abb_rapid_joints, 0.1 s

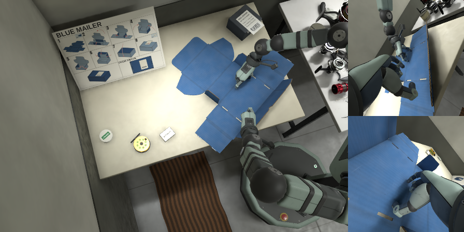R joints 91 20 40 61 5 -39 -93, 552 -113 9, -13 1 -99, 23 97 -1, 43, tips 14 1 99, 13 77 99, 5 37 62, -8 34 55. L joints 121 25 18 120 -17 12 -76, 438 71 105, 9 -15 -98, -51 84 -17, 30, tips 13 -10 91, 13 -69 91, 5 -37 62, -8 -33 56. Torso joints 758. Base. Camera 478 509 1291, 18 -22 -96, -80 -60 -1
T_ROB_R: MoveAbsJ [90.7,19.9,39.6,60.9,5.3,-39.4,-93.1], vmax, fine, tool0;
T_ROB_R: g_MoveTo 43.0;
T_ROB_R: Set_thumb [13.9,1.4,98.6];
T_ROB_R: Set_index [12.5,77.4,99.0];
T_ROB_R: Set_middle [5.0,36.8,62.1];
T_ROB_R: Set_ring [-8.3,33.9,55.4];
T_ROB_L: MoveAbsJ [121.2,24.9,17.7,120.4,-17.4,11.9,-76.0], vmax, fine, tool0;
T_ROB_L: g_MoveTo 30.5;
T_ROB_L: Set_thumb [12.8,-9.8,90.7];
T_ROB_L: Set_index [12.8,-69.0,91.1];
T_ROB_L: Set_middle [5.3,-36.6,62.4];
T_ROB_L: Set_ring [-8.5,-33.5,55.7];
Set_torso [757.7];
Set_base [0.0,0.0,0.0];

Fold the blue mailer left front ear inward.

T_ROB_R: MoveAbsJ [88.4,18.7,39.2,58.3,5.3,-40.4,-93.6], vmax, fine, tool0;
T_ROB_R: g_MoveTo 40.1;
T_ROB_R: Set_thumb [4.9,4.5,98.6];
T_ROB_R: Set_index [13.6,77.3,100.8];
T_ROB_R: Set_middle [5.0,36.1,62.4];
T_ROB_R: Set_ring [-8.3,33.9,55.5];
T_ROB_L: MoveAbsJ [121.1,33.0,10.3,117.5,-24.6,-3.4,-90.4], vmax, fine, tool0;
T_ROB_L: g_MoveTo 30.3;
T_ROB_L: Set_thumb [12.9,-9.3,90.6];
T_ROB_L: Set_index [12.5,-69.6,91.1];
T_ROB_L: Set_middle [5.3,-36.6,62.5];
T_ROB_L: Set_ring [-7.8,-33.5,55.8];
Set_torso [756.6];
Set_base [0.1,0.1,0.0];
